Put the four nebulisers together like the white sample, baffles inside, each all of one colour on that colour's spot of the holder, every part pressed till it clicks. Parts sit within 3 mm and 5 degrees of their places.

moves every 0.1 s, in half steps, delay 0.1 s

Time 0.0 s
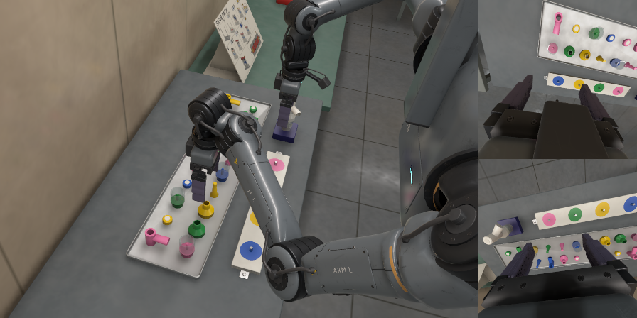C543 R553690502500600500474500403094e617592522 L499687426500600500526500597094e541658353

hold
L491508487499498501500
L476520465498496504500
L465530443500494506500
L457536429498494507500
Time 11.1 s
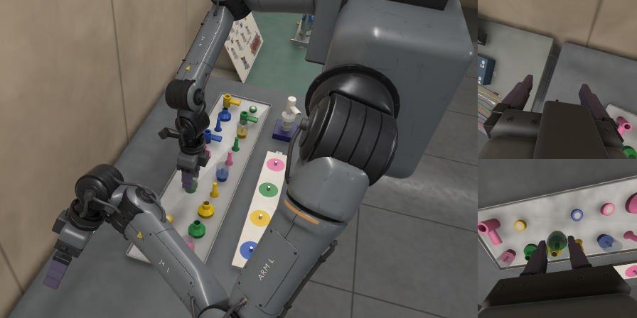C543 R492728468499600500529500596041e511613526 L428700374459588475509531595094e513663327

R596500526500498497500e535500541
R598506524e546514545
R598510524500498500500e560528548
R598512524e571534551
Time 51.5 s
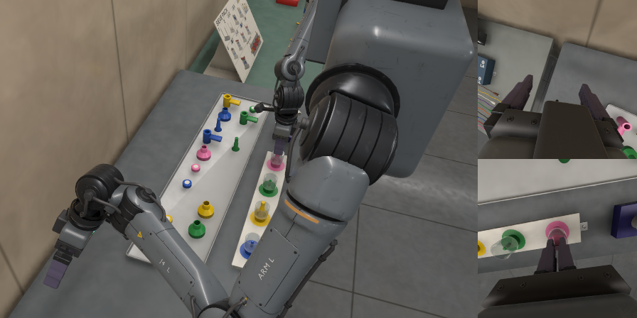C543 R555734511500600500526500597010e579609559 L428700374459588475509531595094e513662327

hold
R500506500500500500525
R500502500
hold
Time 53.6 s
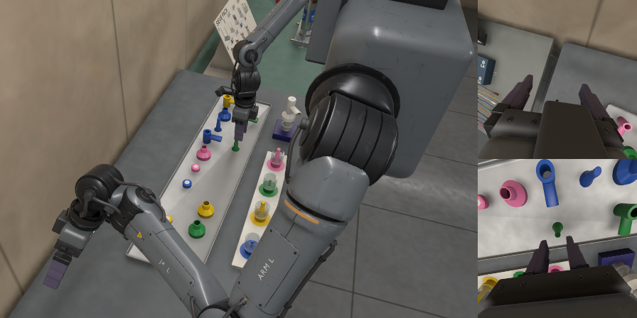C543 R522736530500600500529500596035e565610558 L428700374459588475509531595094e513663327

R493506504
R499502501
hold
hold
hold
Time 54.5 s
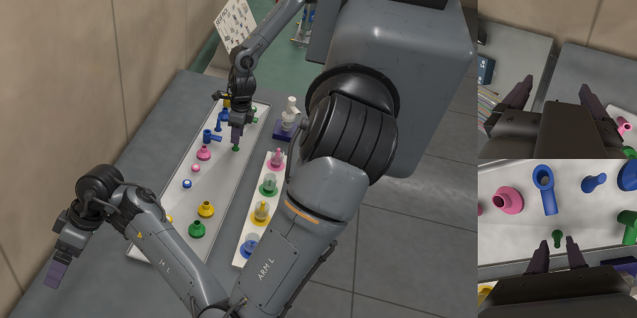C543 R522742531500600500529500596013e562614556 L428700374459588475509531595094e513663327

hold
hold
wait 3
R509484483
R520464466
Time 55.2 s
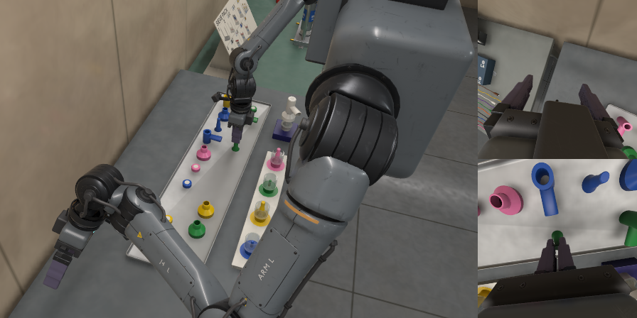C543 R523741529500600500529500596010e563613557 L428700374459588475509531595094e513663327

R531456445
R537458428
R542464418500498500500
R543468417
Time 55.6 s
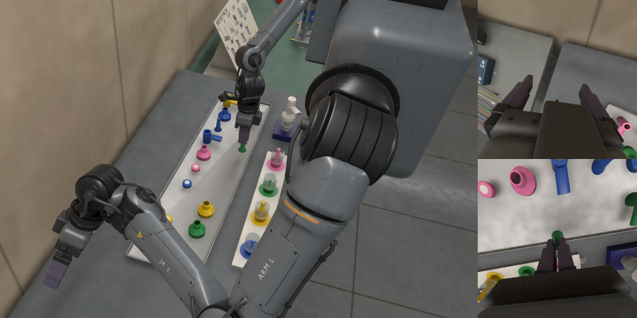C543 R530731515499600500529500596010e567611558 L428700374459588475509531595094e513663327

R545470419499498499500e489506497
R545472416499496499500e480510496
R544474414
R545478419500498500500
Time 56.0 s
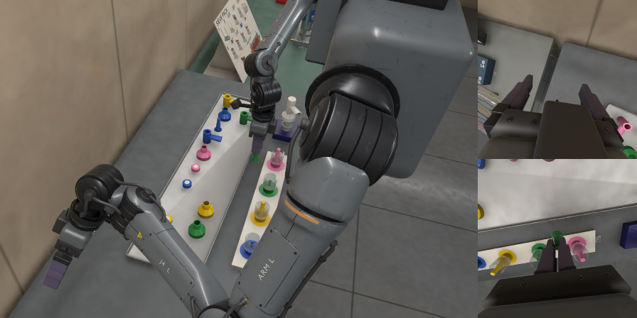C543 R539726499500600500527500596010e563614557 L428700374459588475509531595094e513663327

R539484427
R531490442
R519498461
R512506478
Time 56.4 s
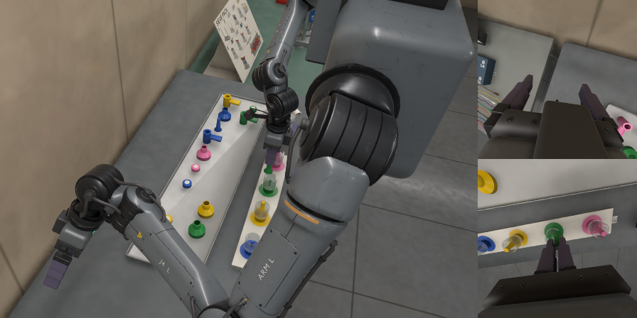C543 R547723484499600500526500597010e557621553 L428700374459588475509531595094e513663327

R506506492
hold
R500500500
hold
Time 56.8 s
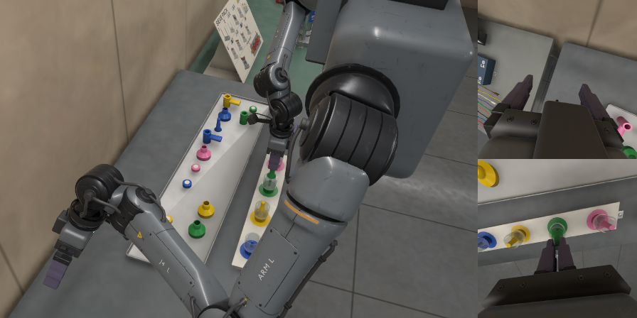C543 R548723482500600500526500596010e556622552 L428700374459588475509531595094e513663327

R500502500
R500514500
R500524500
R500526500
R500522500500498500500
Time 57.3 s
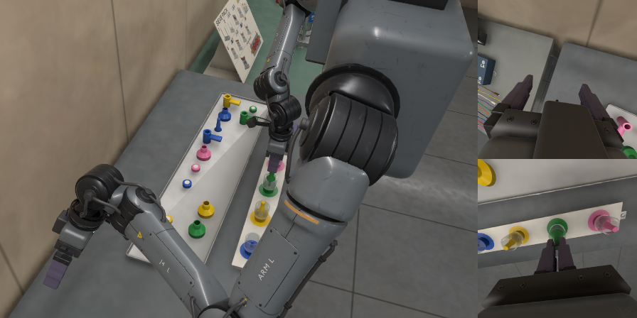C543 R548728482500600500526500596010e557623552 L428700374459588475509531595094e513663327

R500518500
R500518500
R500518500
R500518500
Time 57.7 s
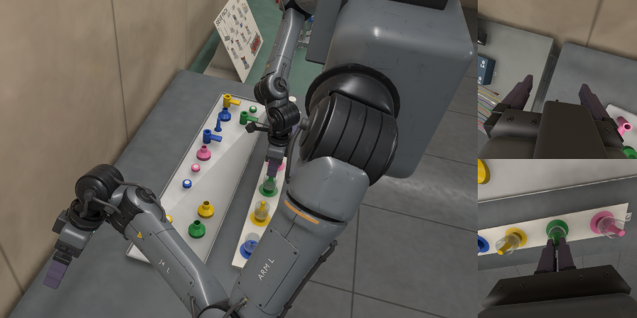C543 R548732482500600500525500597010e557625551 L428700374459588475509531595094e513663327

R500516500e493504495
R499514501
R500512500
R500514500
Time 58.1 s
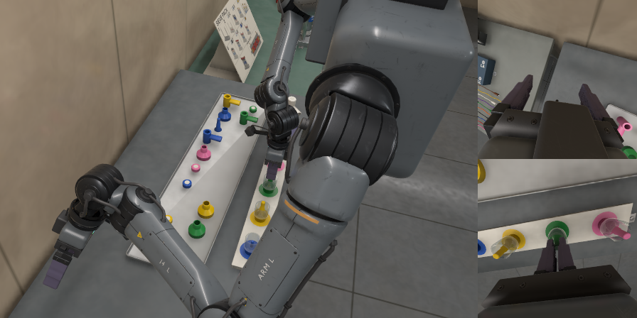C543 R548734482500600500525500597010e556626550 L428700374459588475509531595094e513663327

hold
hold
R500506500500500500525
R500502500
hold
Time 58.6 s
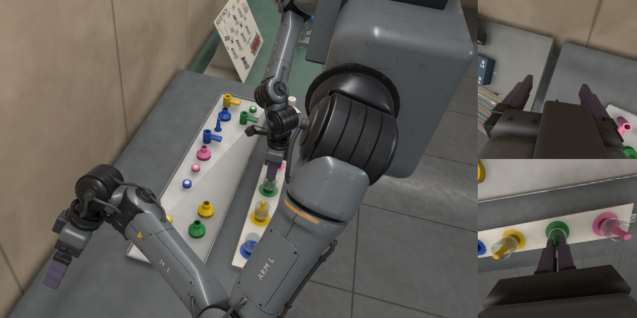C543 R548734482500600500525500597010e556626550 L428700374459588475509531595094e513663327

hold
hold
hold
R500498500
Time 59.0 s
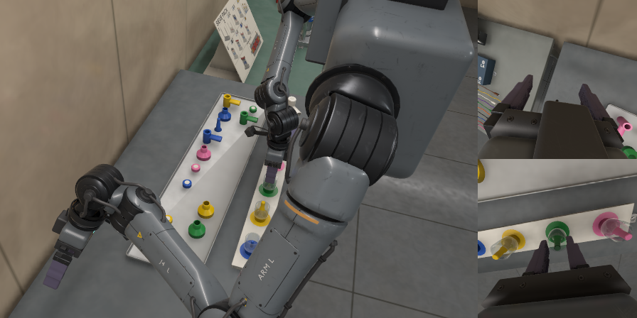C543 R548735482500600500525500597035e556626550 L428700374459588475509531595094e513663327

hold
hold
hold
R498472504
R492446512
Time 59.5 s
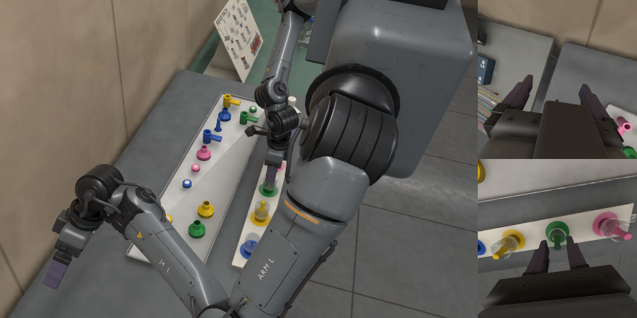C543 R548734482500600500525500597035e556625551 L428700374459588475509531595094e513663327

R479438536500502500500
R468442557
R460462575501502499500
R452488584
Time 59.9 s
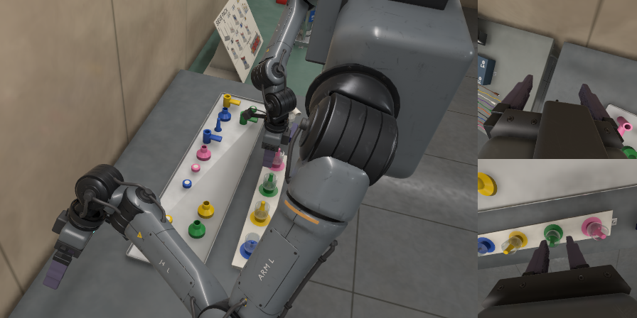C543 R541720494500600500526500596035e563613557 L428700374459588475509531595094e513663327

R449506587
R449516587500502500500
R452522587
R451524585
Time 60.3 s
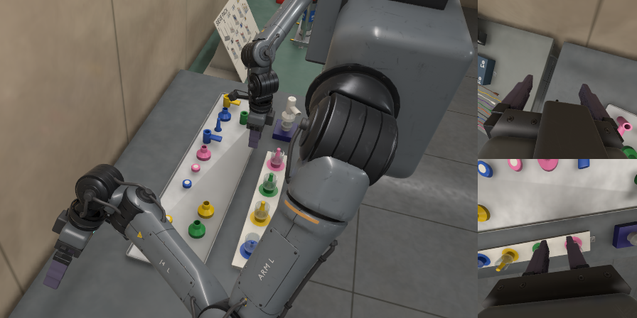C543 R530723513500600500527500596035e569608559 L428700374459588475509531595094e513663327

R451524585e494490503
R451524585501502501500
R451524585
R452524584500502500500
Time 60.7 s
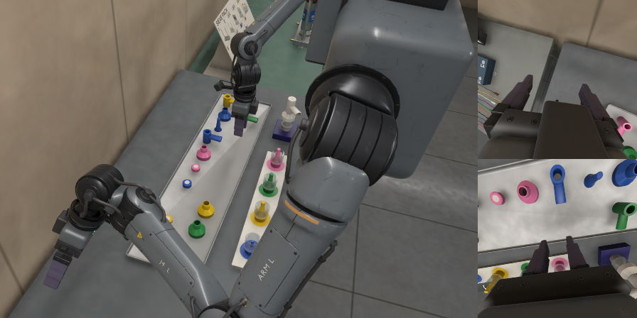C543 R521728530500600500528500596035e566607559 L428700374459588475509531595094e513663327

R451524585
R452524584
R459524570
R468520557500502500500
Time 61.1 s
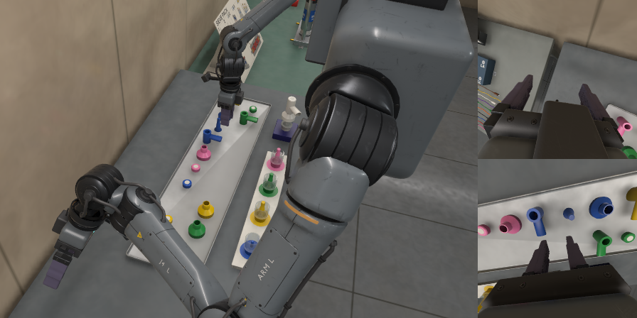C543 R509734550500600500529500596035e560610557 L428700374459588475509531595094e513663326

R478516539
R488512522
R495506510
R499502501501500501500
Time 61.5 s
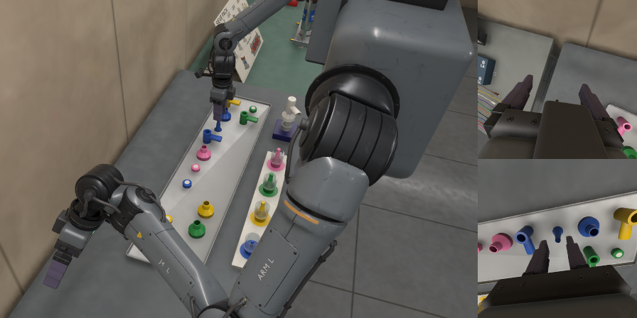C543 R506737555500600500530500595035e556612556 L428700374459588475509531595094e513663327

R500500500
hold
R500502500500500500464
R500518500
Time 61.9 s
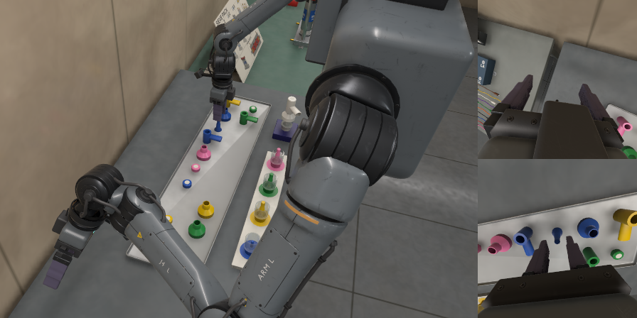C543 R506737555500600500530500595035e557612556 L428700374459588475509531595094e513663327

R500532500
R500526500
R500514500
hold
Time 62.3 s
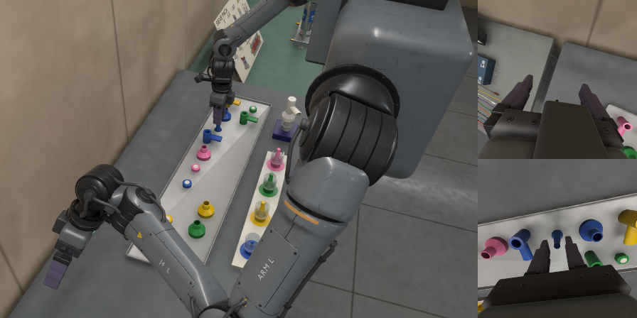C543 R506742555500600500530500595011e554615554 L428700374459588475509531595094e513663327

R500502500
hold
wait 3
R502472490
R505444476e520462517
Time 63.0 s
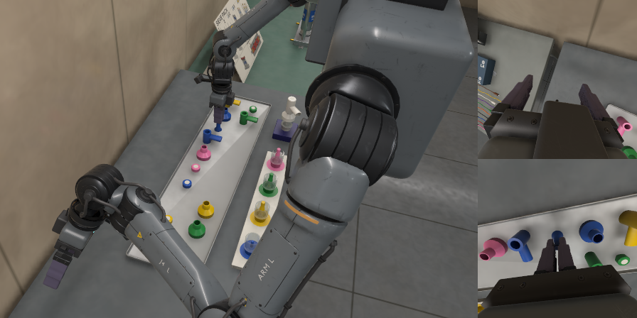C543 R506740554500600500530500595010e556614555 L428700374459588475509531595094e513663327

R509438451
R516450420
R522470399
R522486391500498500500
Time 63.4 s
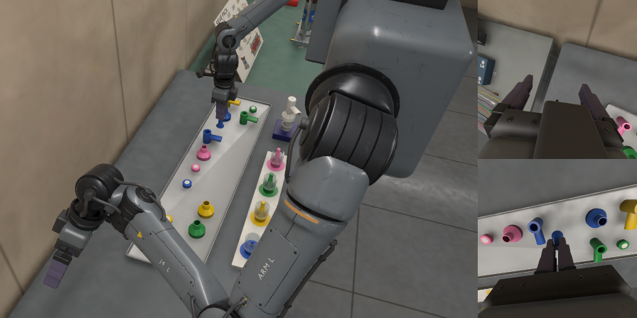C543 R509729542499600500530500595010e560608558 L428700374459588475509531595094e513663327

R521492389
R522494391
R523494392
R522494391499498499500e458520484
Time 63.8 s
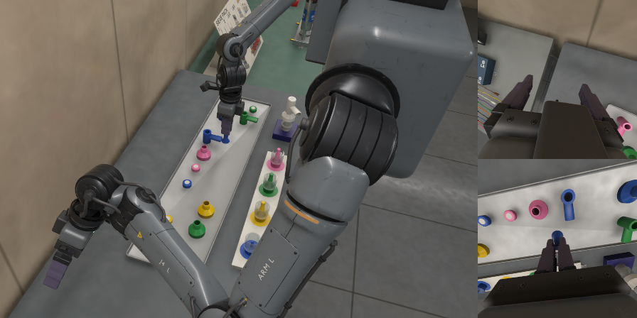C543 R514727518499600500529500596010e557612556 L428700374459588475509531595094e513663327

R522494391e447522478
R519494390
R522496391
R523494392
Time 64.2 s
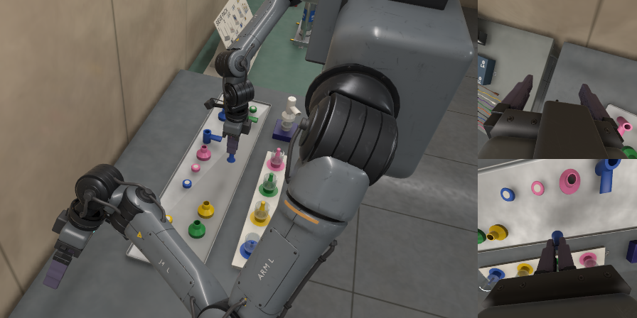C543 R518726494500600500528500596010e545618550 L428700374459588475509531595094e513663327

R522494391500498500500
R522494391
R522494391
R522494391e426542413
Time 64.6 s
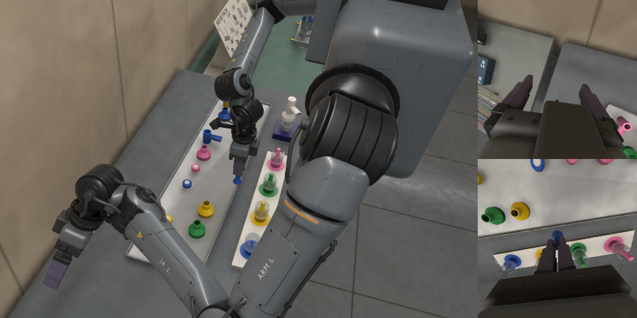C543 R523725470500600500527500596010e530629536 L428700374459588475509531595094e513663327

R522494391e418530399
R522492391500498500500e406508382
R521494392e404490368
R520494395e423488365
